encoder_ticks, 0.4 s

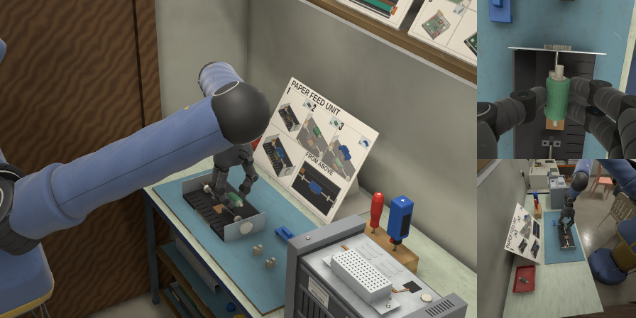R joints 128 36 -122 116 -75 22 -12, 678 -218 873, -1 -8 -100, -100 7 0, 19, tips 0 -20 176, 15 21 178, -15 21 178. Torso joints 466. Camera -226 -1510 1971, 49 69 -53, 82 -58 0
3505,2460,660,3373,1200,2303,1913,19,0,-20,176,15,21,178,-15,21,178,466

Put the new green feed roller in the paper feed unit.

3493,2367,649,3351,1247,2313,1978,5,0,2,166,15,4,171,-15,5,172,467
